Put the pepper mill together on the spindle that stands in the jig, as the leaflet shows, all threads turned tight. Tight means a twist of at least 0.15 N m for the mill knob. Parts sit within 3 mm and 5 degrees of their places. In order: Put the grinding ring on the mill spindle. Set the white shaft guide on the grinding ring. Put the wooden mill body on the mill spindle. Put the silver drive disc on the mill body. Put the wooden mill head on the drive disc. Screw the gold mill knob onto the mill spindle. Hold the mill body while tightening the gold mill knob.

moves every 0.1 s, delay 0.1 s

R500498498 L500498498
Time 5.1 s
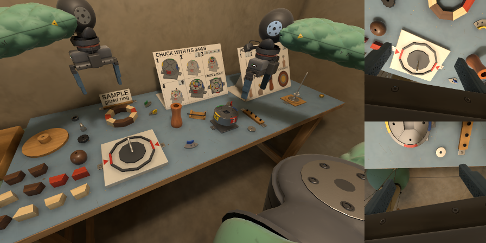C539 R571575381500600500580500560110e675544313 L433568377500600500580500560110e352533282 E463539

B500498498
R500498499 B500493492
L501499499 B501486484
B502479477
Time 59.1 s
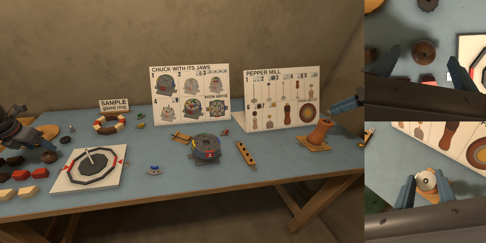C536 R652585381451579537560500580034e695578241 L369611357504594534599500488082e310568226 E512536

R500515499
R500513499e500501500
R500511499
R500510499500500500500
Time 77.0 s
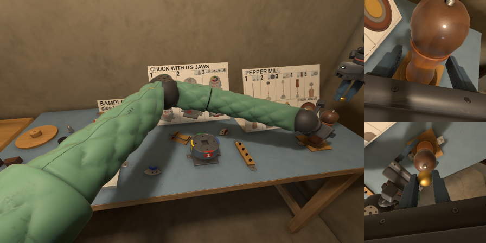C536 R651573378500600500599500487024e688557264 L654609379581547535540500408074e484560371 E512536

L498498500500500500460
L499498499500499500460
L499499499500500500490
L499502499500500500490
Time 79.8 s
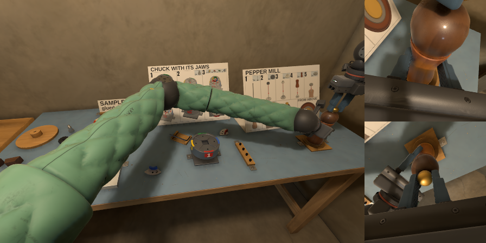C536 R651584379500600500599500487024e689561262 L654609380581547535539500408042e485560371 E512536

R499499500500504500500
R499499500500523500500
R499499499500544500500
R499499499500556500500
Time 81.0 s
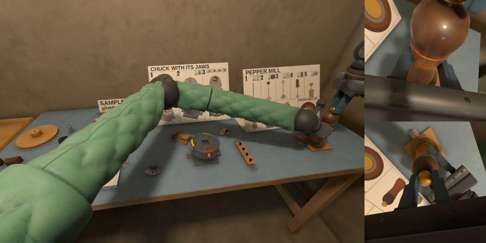C536 R651584379500600501450501413024e689562263 L654609380581547535539500408042e485560371 E512536

R499499498499559500500
R499499498500559500500
R499499498500558500500e499500503
R499499498499557500500
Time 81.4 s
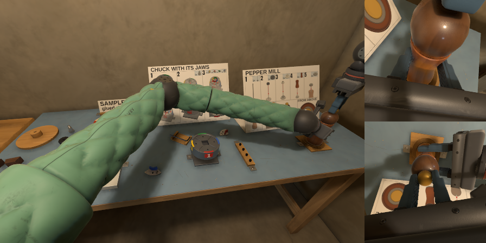C536 R651584379501600500402501479024e689562263 L654609380581546535539500408042e485561371 E512536

R499499499500557500500
R498499499500557500500
R498499498500559501500
R498499498500557501500
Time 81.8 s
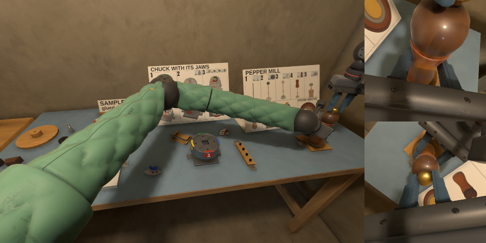C536 R651584379500600500413500550024e689562263 L654609380582546535539500408042e485561371 E512536

R498499499500557500500
R498499499499558500500e498502505
R498499499500558501500
R498499499500558500500
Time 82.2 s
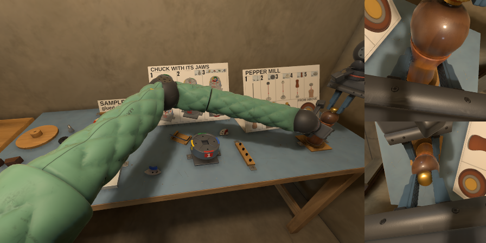C536 R651584379500600500478500597024e689563263 L654609380582546535539500408042e485561371 E512536

R498499499500557500500
R498499499500558500500e499500503
R498499499500555500500
R498499499500535500500
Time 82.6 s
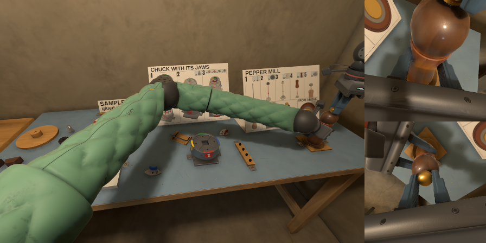C536 R651584379500600500563500577024e689562263 L654609380582546535539500408042e485561372 E512536

R498499499500514500500
hold
hold
R499498499500500500500
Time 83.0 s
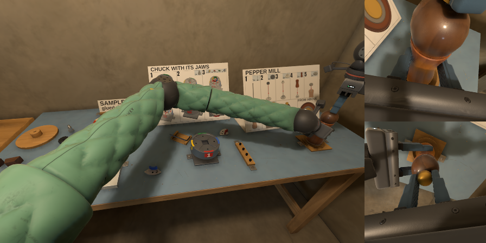C536 R651584379500600500573500569024e689562263 L654609380582546535539500408042e484561371 E512536

hold
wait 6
R499498499500500500512
hold
hold
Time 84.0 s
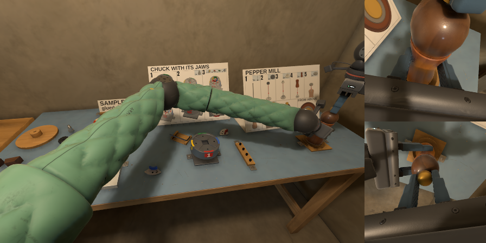C536 R651584378500600500573500569030e689562263 L654609380581547535539500408042e485560371 E512536

hold
hold
R499499500500487500500
R498499500500467500500
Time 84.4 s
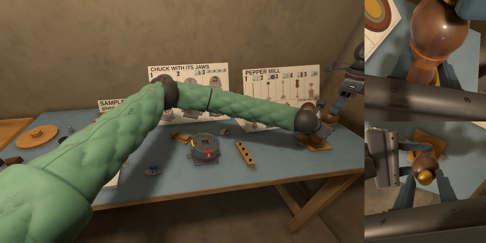C536 R651584379500600500569500573036e689562263 L654609380581547535539500408042e485560371 E512536

R498499500500452500500
R498499499500446500500
R499499499500443500500
R499499499500442500500e499499503
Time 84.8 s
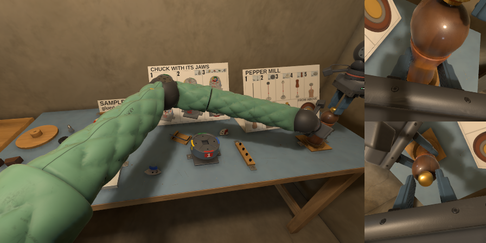C536 R651584379500600499491500600036e689563263 L654609380581547535539500408042e485560371 E512536

R499498499500442500500
R499497499501443500500
R498498500501442500500
R499499500500442500500
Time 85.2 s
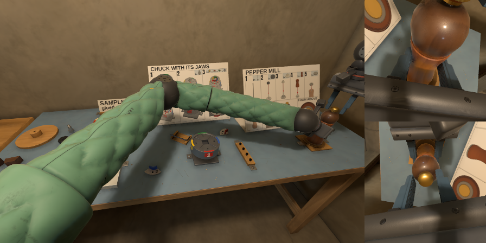C536 R651584379500600500428500569036e689562263 L654609380581547535539500408042e485560371 E512536

R499498499500442500500
R499498499500442500500
R499498499500442500500e499498503
R499498500500443500500
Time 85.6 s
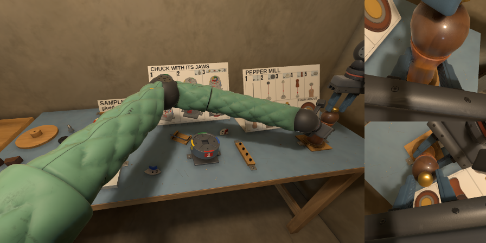C536 R651584379500600499400500493036e689561263 L654609380581547535539500408042e485560371 E512536

R499498499501442500500
R498499499501442500500
R499499499500442500500
R499498500500442500500
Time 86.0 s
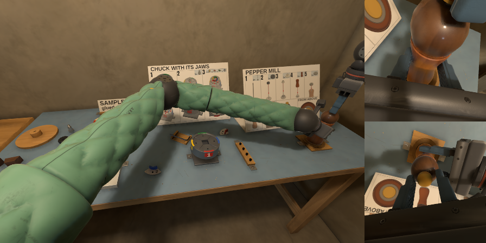C536 R651584379500600500446500416036e689561263 L654609380581547535539500408042e485560371 E512536

R499498500500442500500
R499498499500442500500e499499503
R499498499500441500500
R499498499500442500500
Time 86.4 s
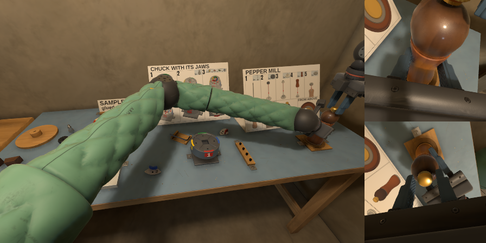C536 R651583379500600500526500404036e689560262 L654608380582547535539500408042e485560371 E512536

R498499499500442500500
R499498499500443500500
R499498499500443500500
R499498500500442500500e498501505
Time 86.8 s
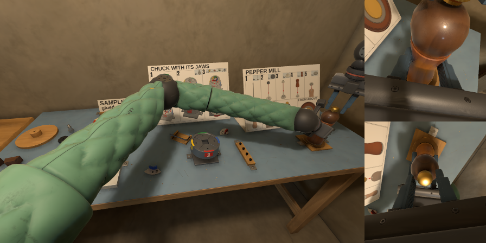C536 R651583379500600500584500445036e689561263 L654608380581547535539500408042e485560371 E512536

R499499500500451500500
R499498499500471500500
hold
hold
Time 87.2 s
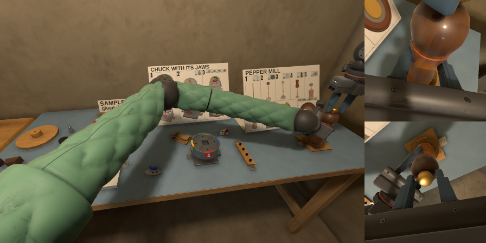C536 R651584379499600500599501488036e689561263 L654609380581547535539500408042e485561371 E512536

R499498500500501500464
hold
hold
hold
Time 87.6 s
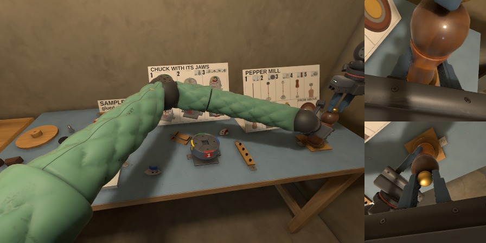C536 R651584379499600500599501487024e689561263 L654609380582547535539500408042e485561371 E512536

hold
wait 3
R498498499500523499500
R498499499500546499500
R499499499500556500500e499500503
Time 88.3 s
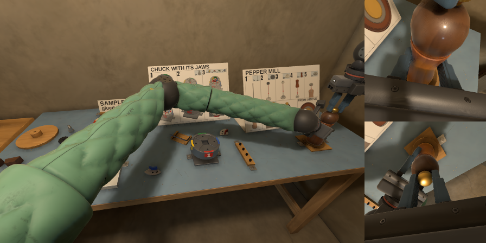C536 R651584379500600500585500448024e689562263 L654609380582546535539500408042e484561371 E512536

R499499499500557500500
R499499499500558500500
R499499499500557499500
R499499499500557500500
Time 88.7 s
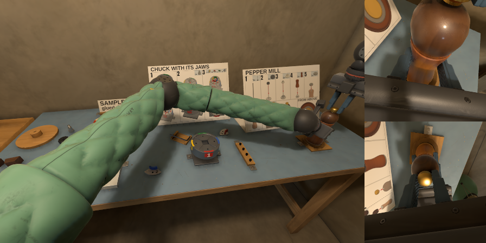C536 R651584379500600501520501402024e689561262 L654609380582546534539500408042e485560371 E512536

R499499499500558500500
R499499499499558500500
R499498499499558500500e498499506
R499498499500558500500
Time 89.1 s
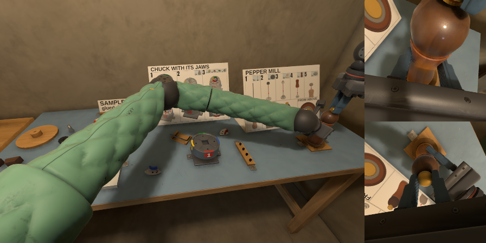C536 R651584379500600500450500413024e689561263 L654609380582547534539500408042e485560371 E512536

R499499498500558500500
R499499499499559500500
R498499499499557500500
R498499499500558500500
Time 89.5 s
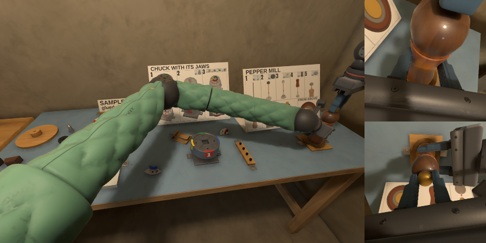C536 R651584379501600500401501489024e689561263 L654608380582546534539500408042e485560371 E512536

R498498499500559500500
R499498499500557501500e498501505
R499499499500557500500
R498499499500558500500
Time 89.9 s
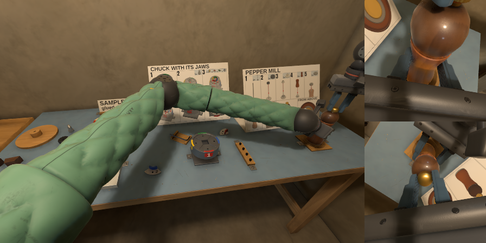C536 R651585379500600500425500566024e689562263 L654609380582546535539500408042e485561371 E512536

R498499499500557500500
R498499499500558501500e499501503
R499499499500557501500
R498499499500559500500
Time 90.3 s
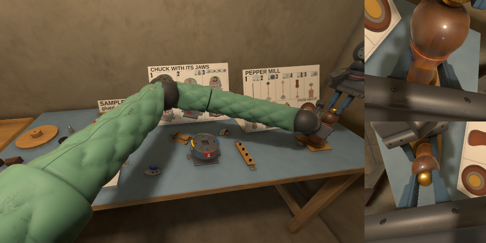C536 R651584379500600500487500599024e689562263 L654609380582546535539500408042e485560371 E512536

R498499499500559500500
R498499499500557500500
R499499499500554500500
R499499499500535500500
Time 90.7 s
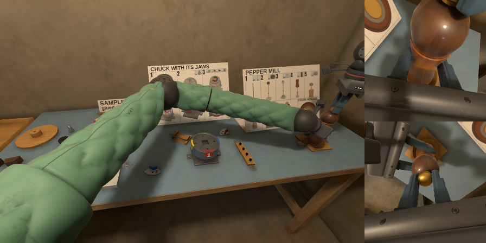C536 R651584379500600500563500578024e689563263 L654609380582546535539500408042e484560371 E512536

R499499499500514500500
hold
hold
R498498499500500500512
hold
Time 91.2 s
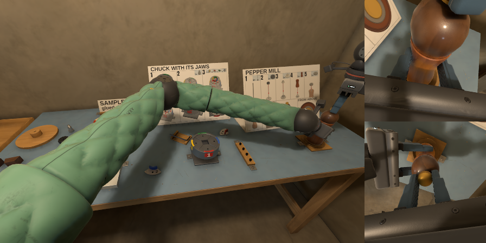C536 R651584379500600500572500569024e689563263 L654609380582546534539500408042e485560371 E512536

hold
hold
R499499499500497500500
R499499499500477500500e499498503
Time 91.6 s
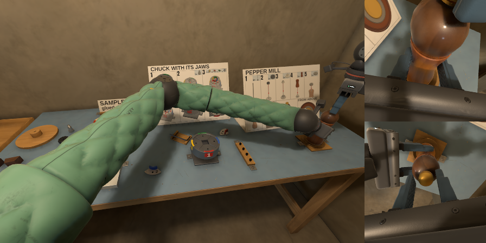C536 R651584378499600500569500573036e689563263 L654609380582547534539500408042e485560371 E512536

R499498499500456500500
R499497500500445500500
R499499500500442500500
R499499499500442500500
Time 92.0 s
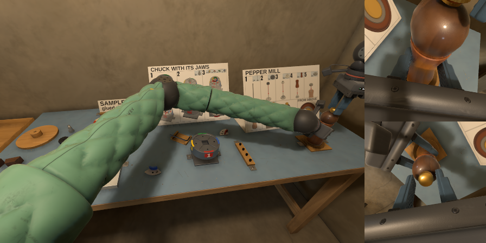C536 R651585379499600499507501600036e689562263 L654609380582547534539500408042e485561371 E512536

R499498499501443500500
R499498499501443500500
R499498499500442500500e499499503
R499498499500443500500
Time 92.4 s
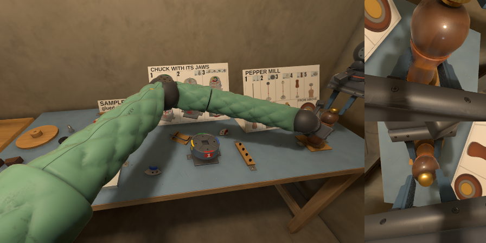C536 R651585378500600499432500573036e689562263 L654609380582547534539500408042e485561371 E512536

R499498500500442500500
R499499500501443500500
R499499499501442500500
R499498499500442500500
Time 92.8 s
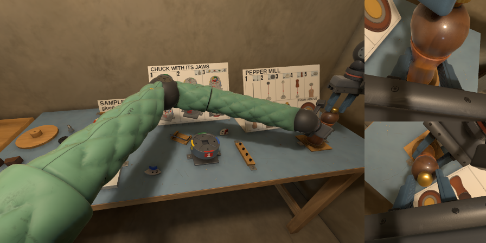C536 R651584379500600500400500499036e689562263 L654609380582547534539500408042e485560371 E512536

R499498499500443499500
R499498500500442500500e499498503
R499498499500443500500
R499498499500443500500
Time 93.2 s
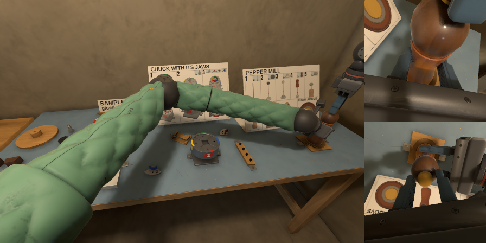C536 R651584379500600500441500420036e689561263 L654609380582546535539500408042e485560371 E512536

R498499499500442500500
R499498500500442500500
R499498500500442500500
R499498499500442500500
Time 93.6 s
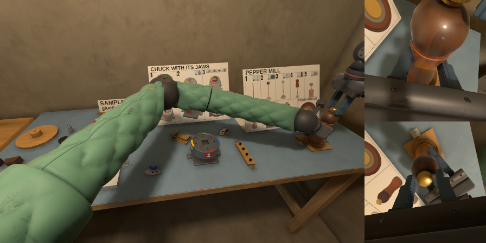C536 R651584379500600500509500400036e689562263 L654609380582546534539500408042e485560371 E512536

R499499499500442500500e499499503
R499498499500442500500
R499498499500443500500
R498499499500443500500
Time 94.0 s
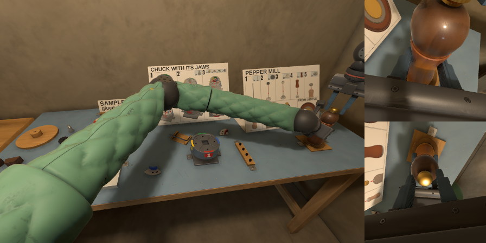C536 R651584379500600500580500440036e689561262 L654609380582546534539500408042e485561371 E512536

R499498500500447500500
R499498500500466500500
R499498499500487500500
hold
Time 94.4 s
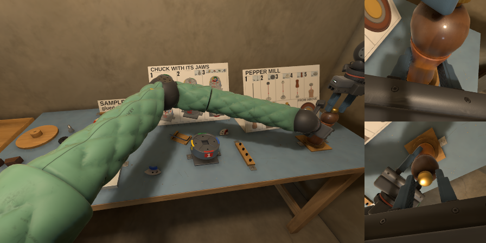C536 R651584379499600500599501487036e689562262 L654609380582546535539500408042e485561371 E512536

R499498499500500500464
hold
hold
hold
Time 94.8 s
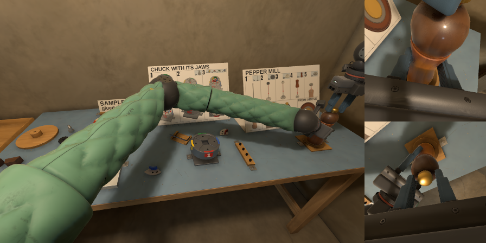C536 R651584379499600500599501487024e689562262 L654609380582546534539500408042e485561371 E512536

hold
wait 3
R499499499500523500500
R499499499500546500500
R499499499500557500500e499500503
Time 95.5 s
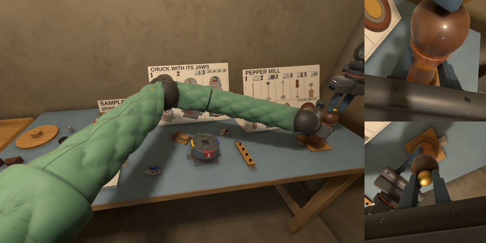C536 R651584379499600500590501457024e689562262 L654609380582546535539500408042e485561371 E512536

R499499500500557500500
R499499499500558500500
R499499499500558500500
R499499499500558500500
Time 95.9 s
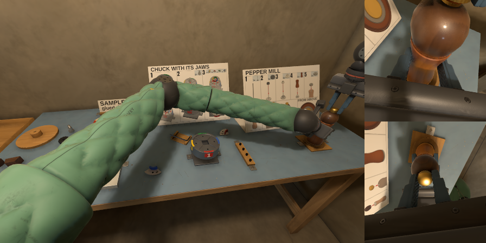C536 R651584379500600501529501404024e689562262 L654609380582546535539500408042e485561371 E512536

R499499499499557500500
R499499499499557500500e498502505
R499499499499557500500
R499499499499558500500
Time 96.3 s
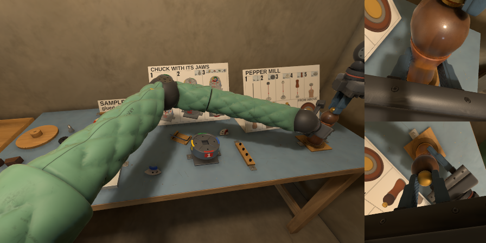C536 R651585379500600501459501409024e689562262 L654610380582547534539500408042e485561371 E512536

R499499498499559500500
R499499498500557500500e499501503
R499499498499557500500
R499499499499557500500
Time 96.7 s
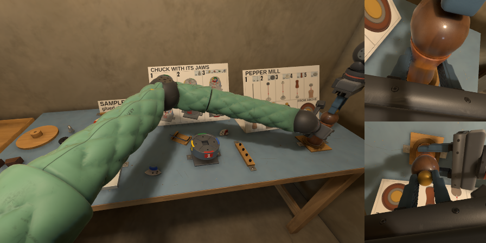C536 R651584379500600501405501468024e689562263 L654609380582546535539500408042e485561371 E512536

R498499499499558500500
R498499499500558500500
R498499498500558500500e499500503
R498499499500557500500
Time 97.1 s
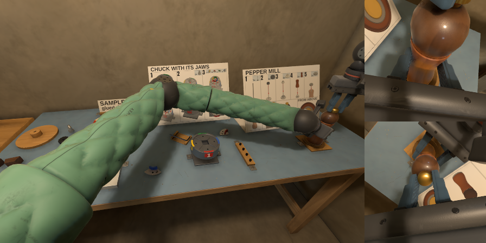C536 R651584379500600500418500558024e689562263 L654609380582546535539500408042e485561371 E512536

R498499499500558500500
R498499499500559500500
R498499499500557500500
R498499499500558500500
